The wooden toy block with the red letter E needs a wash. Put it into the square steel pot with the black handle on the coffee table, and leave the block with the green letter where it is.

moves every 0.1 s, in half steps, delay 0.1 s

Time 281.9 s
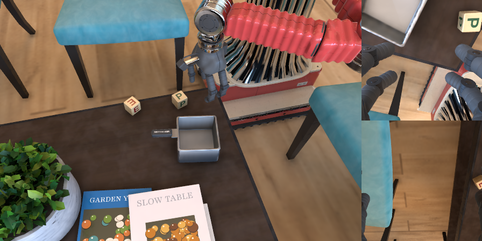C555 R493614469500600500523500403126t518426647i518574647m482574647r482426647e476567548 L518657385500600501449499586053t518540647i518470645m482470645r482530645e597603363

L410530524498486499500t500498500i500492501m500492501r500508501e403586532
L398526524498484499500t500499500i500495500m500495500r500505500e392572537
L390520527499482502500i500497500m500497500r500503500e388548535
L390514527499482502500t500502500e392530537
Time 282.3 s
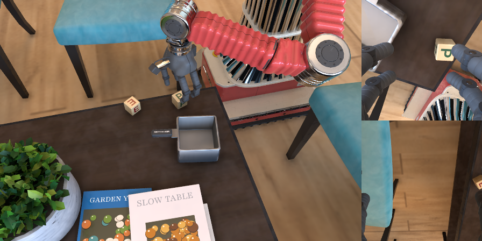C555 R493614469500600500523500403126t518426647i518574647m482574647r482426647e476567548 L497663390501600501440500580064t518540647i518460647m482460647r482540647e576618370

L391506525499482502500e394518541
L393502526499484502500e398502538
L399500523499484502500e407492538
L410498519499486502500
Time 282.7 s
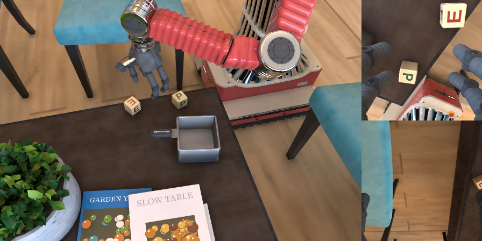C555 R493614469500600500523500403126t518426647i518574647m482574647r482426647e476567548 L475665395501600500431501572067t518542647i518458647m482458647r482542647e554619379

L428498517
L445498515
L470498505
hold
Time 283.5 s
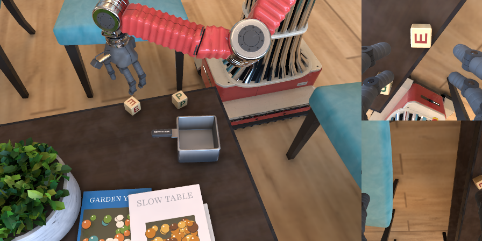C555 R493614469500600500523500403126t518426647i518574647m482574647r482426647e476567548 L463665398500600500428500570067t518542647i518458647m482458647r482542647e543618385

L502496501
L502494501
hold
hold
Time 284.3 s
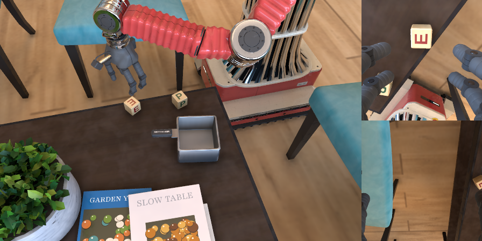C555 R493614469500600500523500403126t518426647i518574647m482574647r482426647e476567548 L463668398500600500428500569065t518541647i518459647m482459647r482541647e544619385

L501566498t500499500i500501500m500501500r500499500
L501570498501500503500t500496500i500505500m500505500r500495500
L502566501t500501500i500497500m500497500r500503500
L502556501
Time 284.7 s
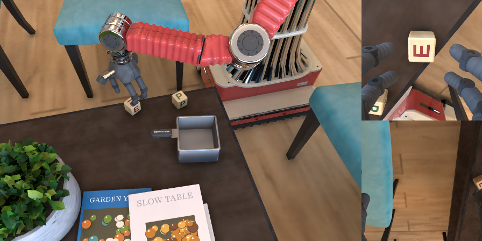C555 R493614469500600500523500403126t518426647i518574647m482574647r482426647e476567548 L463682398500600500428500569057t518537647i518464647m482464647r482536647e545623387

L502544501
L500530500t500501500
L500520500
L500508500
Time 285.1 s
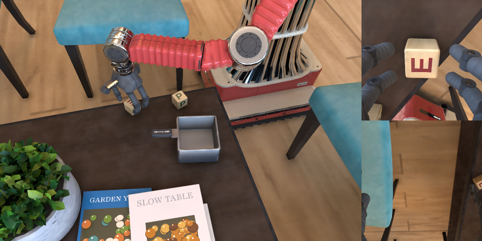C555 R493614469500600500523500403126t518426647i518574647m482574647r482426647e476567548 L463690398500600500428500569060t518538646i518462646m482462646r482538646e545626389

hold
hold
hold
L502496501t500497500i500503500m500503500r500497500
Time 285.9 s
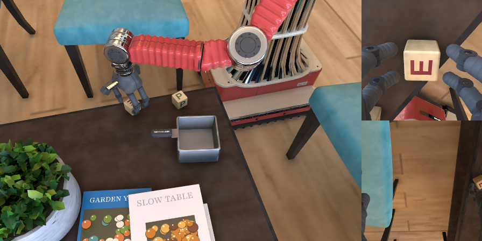C555 R493614469500600500523500403126t518426647i518574647m482574647r482426647e476567548 L463691398500600500428500569050t518533646i518467646m482467646r482533646e545626389

Lt500495500i500505500m500505500r500495500
Lt500495500i500505500m500505500r500495500
Lt500495500i500505500m500505500r500495500
Lt500495500i500505500m500505500r500495500
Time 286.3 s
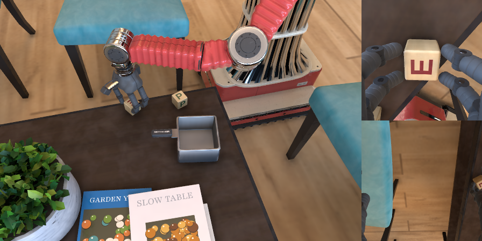C555 R493614469500600500523500403126t518426647i518574647m482574647r482426647e476567548 L464691398500600500428500569039t518527646i518472646m482472646r482528646e545626389

L502494501t500498500i500505500m500505500r500495500
L503478499i500503499m500502499r500498499
L504458497t500495498i500508498m500508498r500493498
L507434495t500491497i500512496m500512496r500488496e505488485
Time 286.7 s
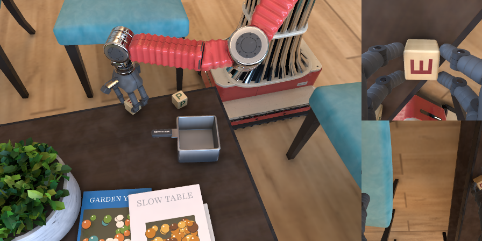C555 R493614469500600500523500403126t518426647i518574647m482574647r482426647e476567548 L464687397500600499428500569037t518526647i518473647m482474646r482527646e546625388

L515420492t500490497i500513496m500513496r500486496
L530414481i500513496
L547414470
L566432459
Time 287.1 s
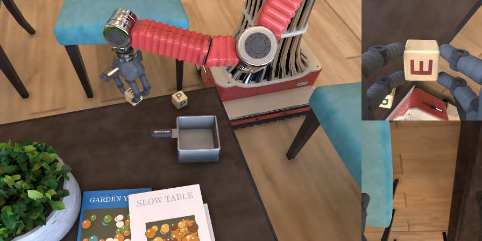C555 R493614469500600500523500403126t518426647i518574647m482574647r482426647e476567548 L469671394500600499428500569035t518525646i518474646m482474646r482526646e551620381

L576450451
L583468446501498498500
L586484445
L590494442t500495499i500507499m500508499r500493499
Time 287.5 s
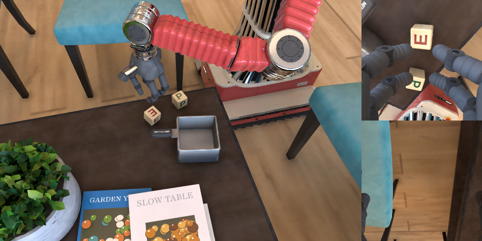C555 R493614469500600500523500403126t518426647i518574647m482574647r482426647e476567548 L486664383500600499427500569016t518517644i518485643m482485643r482514643e566615371

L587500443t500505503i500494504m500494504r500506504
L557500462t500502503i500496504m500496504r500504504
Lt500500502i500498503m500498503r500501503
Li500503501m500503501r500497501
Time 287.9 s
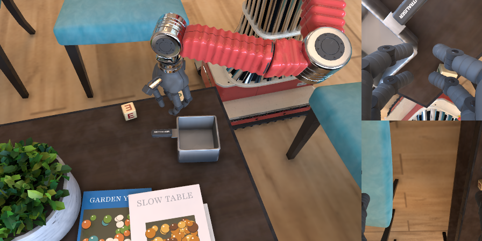C555 R493614469500600500523500403126t518426647i518574647m482574647r482426647e476567548 L497664375500600500427500569020t518518647i518482646m482482646r482517646e579610366

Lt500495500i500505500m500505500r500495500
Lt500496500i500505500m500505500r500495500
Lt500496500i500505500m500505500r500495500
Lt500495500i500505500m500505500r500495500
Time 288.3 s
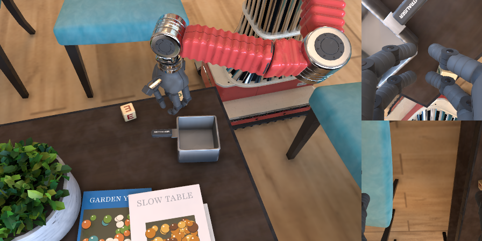C555 R493614469500600500523500403126t518426647i518574647m482574647r482426647e476567548 L497664375500600500427500569009t518513646i518488647m482488647r482511647e579610366

Li500505500m500505500r500495500
Lt500496500i500505500m500505500r500495500
L497496501500502500500t500502500i500497500m500497500r500504500
L479496510500508500500t500507500i500492500m500492500r500509500
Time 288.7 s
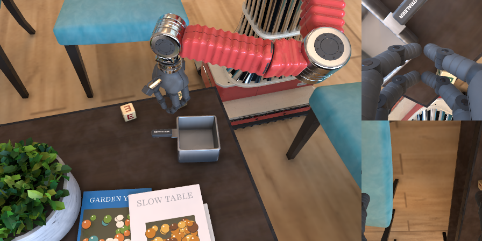C555 R493614469500600500523500403126t518426647i518574647m482574647r482426647e476567548 L497664375500600500427500569001t518509646i518492647m482492647r482507647e578610366

L459498519500514500500t500511500i500488500m500488500r500512500
L436500528499522502500t500511500i500487500m500487500r500513500
L423500533499526502500t500511500i500487500m500487500r500513500
L410500540500530500500t500511500i500488500m500488500r500513500
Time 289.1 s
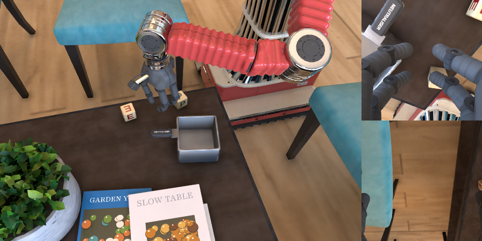C555 R493614469500600500523500403126t518426647i518574647m482574647r482426647e476567548 L485665380500600500438500578027t518522646i518479647m482478647r482521647e567614371

L405500541500532500500t500512500i500488500m500488500r500512500
L411500538499530502500t500512500i500488500m500488500r500512500
L422500534499526502500t500511500i500488500m500488500r500512500
L436500528499520502500t500508500i500491500m500491500
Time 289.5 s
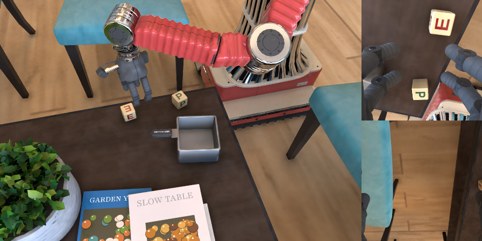C555 R493614469500600500523500403126t518426647i518574647m482574647r482426647e476567548 L467665388501600500455500589056t518536647i518465647m482465647r482535647e548615380

L453500521499512502500
L478498509
L494496504
hold
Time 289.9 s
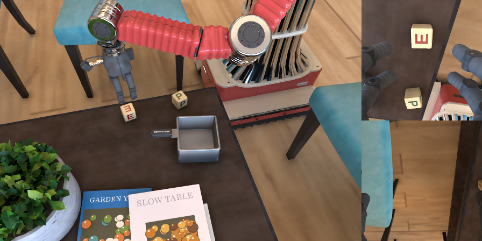C555 R493614469500600500523500403126t518426647i518574647m482574647r482426647e476567548 L461666391500600500460500592065t518541647i518460647m482460647r482540647e542614384

hold
L500516500t500498500i500502500m500502500r500498500
L500536500t500497500i500504500m500504500r500496500
L502556501t500493500i500510499m500510499r500490499
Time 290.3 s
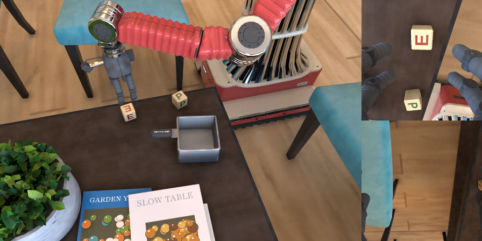C555 R493614469500600500523500403126t518426647i518574647m482574647r482426647e476567548 L461669391500600500460500592063t518539647i518461647m482461647r482539647e542616384

L503562499t500499500i500501500m500501500r500499500
L503566499
L500562500t500502500
L499552502r500502500
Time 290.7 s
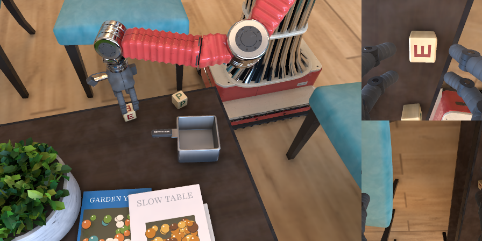C555 R493614469500600500523500403126t518426647i518574647m482574647r482426647e476567548 L461683391500600500460500592059t518538647i518463647m482463647r482537647e543620387

L500542500
L502530501
L502518501
hold
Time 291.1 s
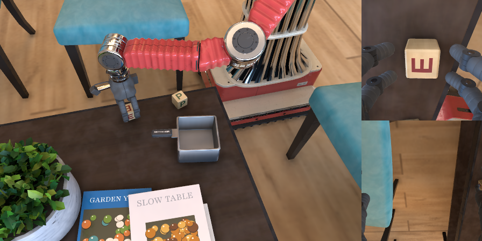C555 R493614469500600500523500403126t518426647i518574647m482574647r482426647e476567548 L461690391500600500460500592060t518538647i518462647m482462647r482538647e543622388

L500500500
hold
hold
L502496501500498500500t500498500i500502500m500502500r500498500
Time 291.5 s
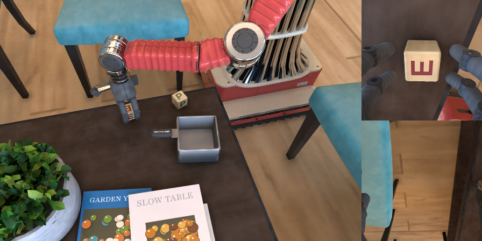C555 R493614469500600500523500403126t518426647i518574647m482574647r482426647e476567548 L461691391500600500460500592060t518538647i518462647m482462647r482538647e542622389

Lt500495500i500505500m500505500r500495500
L502496501
Lt500495500i500505500m500505500r500495500
L502496501502500501500t500495500i500505500m500505500r500495500
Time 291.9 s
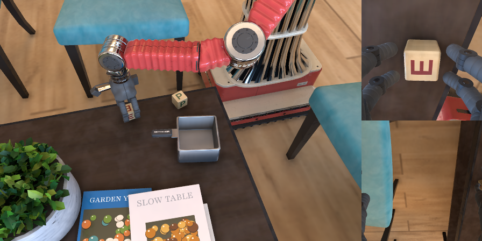C555 R493614469500600500523500403126t518426647i518574647m482574647r482426647e476567548 L461691391500600500459500591050t518533647i518467647m482466647r482533647e543622389

Lt500495500i500505500m500505500r500495500
Lt500495500i500505500m500506500r500494500
Lt500495500i500505500m500506500r500494500
Lt500495500i500505500m500506500r500494500
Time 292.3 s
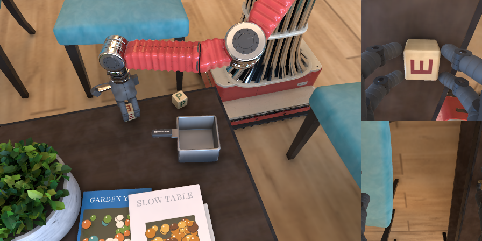C555 R493614469500600500523500403126t518426647i518574647m482574647r482426647e476567548 L461691391500600501459499591039t518527647i518472647m482472647r482527647e543622388

L500494500t500495500i500505500m500506500r500494500
L502478501t500497499i500504499m500505499r500496499
L503458499t500494498i500509497m500510497r500491497e504494493
L509436496500498500500t500491497i500515495m500515495r500486495
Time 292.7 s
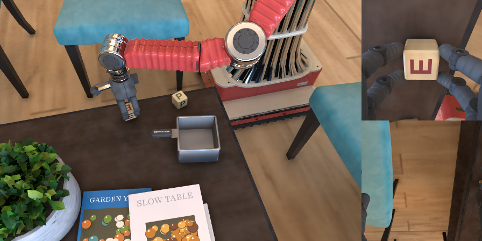C555 R493614469500600500523500403126t518426647i518574647m482574647r482426647e476567548 L461687391500600501459499591036t518526647i518473647m482474647r482526647e543622387

L518424491500496500500
L531412482500490500500i500513496
L548414475500486500500t500491497r500486496
L565428468501484498500
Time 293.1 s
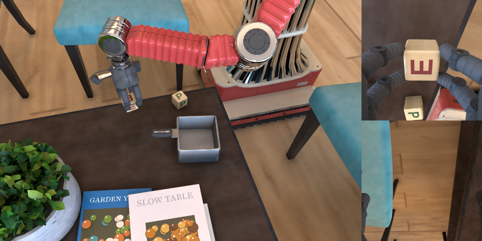C555 R493614469500600500523500403126t518426647i518574647m482574647r482426647e476567548 L467671388499600500454499589035t518525647i518474646m482475647r482526647e549617380

L580450462501482498500
L588470455501482498500
L592484455501482498500
L592494455501482498500
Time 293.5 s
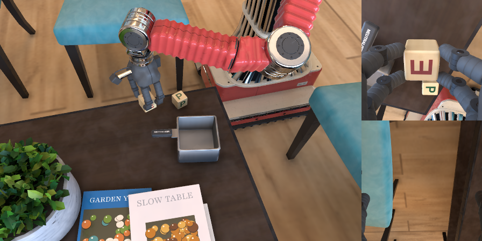C555 R493614469500600500523500403126t518426647i518574647m482574647r482426647e476567548 L484664379500600500443500582035t518525646i518474646m482475647r482526647e566613370

L592500455500482500500
L596502452500482500500
L592500455501484498500
L587500457501484498500
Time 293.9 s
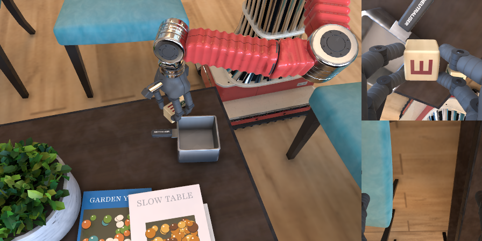C555 R493614469500600500523500403126t518426647i518574647m482574647r482426647e476567548 L503665369500600500433500574035t518525646i518474646m482475647r482526647e585604363

L574500464501486498500
L560498470500488500500
L542498479500492500500
L524498488
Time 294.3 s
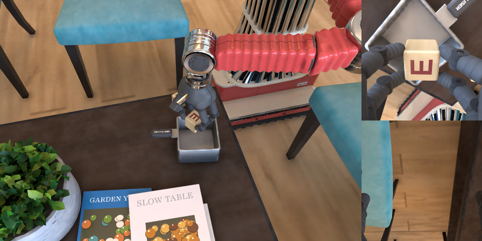C555 R493614469500600500523500403126t518426647i518574647m482574647r482426647e476567548 L516665363500600500427500568035t518525646i518474646m482475647r482526647e597593361

hold
hold
hold
L502516501
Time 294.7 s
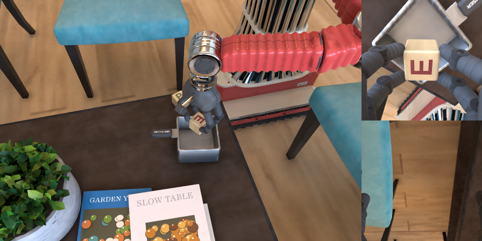C555 R493614469500600500523500403126t518426647i518574647m482574647r482426647e476567548 L517665362500600500427500568035t518525646i518474646m482475647r482526647e598592361

L502538501
L501556503
L499562502500498500500
L499562502
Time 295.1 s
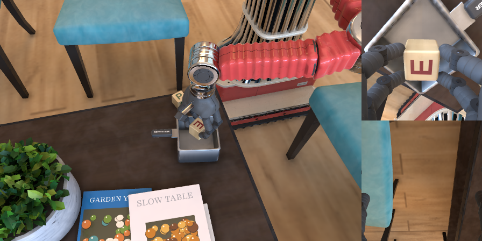C555 R493614469500600500523500403126t518426647i518574647m482574647r482426647e476567548 L517676363500600500426500568035t518525646i518474646m482475647r482526647e596597362

L500558500
L502548501
L502536501
L502524501
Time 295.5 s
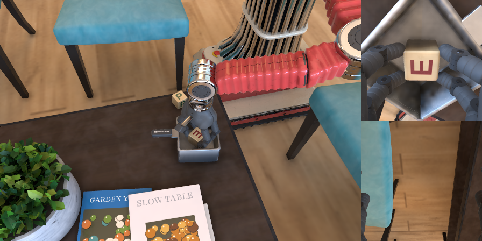C555 R493614469500600500523500403126t518426647i518574647m482574647r482426647e476567548 L517686363500600500426500567035t518525646i518474646m482475647r482526647e595603363

L500514500
L500506500
hold
hold
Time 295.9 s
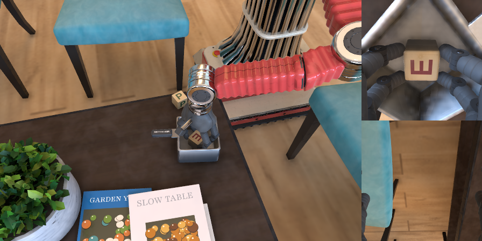C555 R493614469500600500523500403126t518426647i518574647m482574647r482426647e476567548 L516689363500600500426500567035t518525646i518474646m482475647r482526647e595604363

hold
Lt500495499i500506499m500507498r500493498
L503494499t500499500i500501500m500501500r500499500
Lt500501500i500499500m500499500r500501500
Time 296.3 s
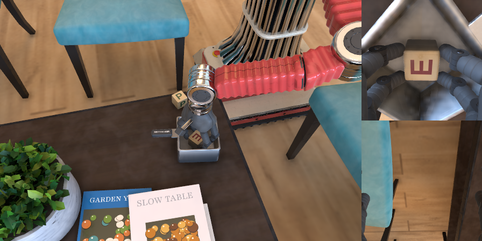C555 R493614469500600500523500403126t518426647i518574647m482574647r482426647e476567548 L517689363500600500426500567036t518526647i518473647m482474647r482526647e595604363

hold
Lt500501500i500499500m500499500r500501500
Lt500501500r500501500
L500496500t500503500i500497500m500498500r500502500
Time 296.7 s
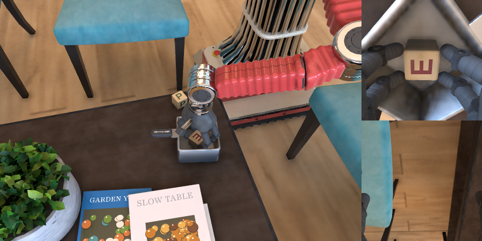C555 R493614469500600500523500403126t518426647i518574647m482574647r482426647e476567548 L517688363500600500426500567039t518528647i518472647m482472647r482528647e595604363

Lm500497500
Lt500501500m500498500
Li500497500
hold
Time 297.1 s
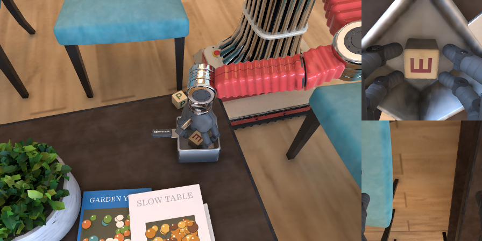C555 R493614469500600500523500403126t518426647i518574647m482574647r482426647e476567548 L517688363500600500426500567042t518530647i518471647m482471647r482529647e595604363

hold
L502494501
hold
L500486500i500498500r500501500
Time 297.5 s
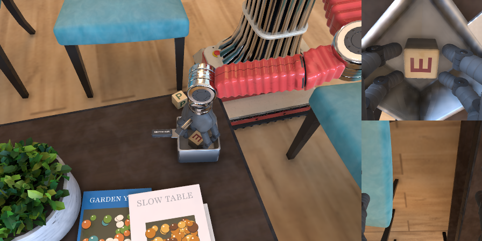C555 R493614469500600500523500403126t518426647i518574647m482574647r482426647e476567548 L517688363500600500426500567043t518529647i518470647m482471647r482529647e595604363

L500478500
L500460500
L502444501i500501500
L502422501
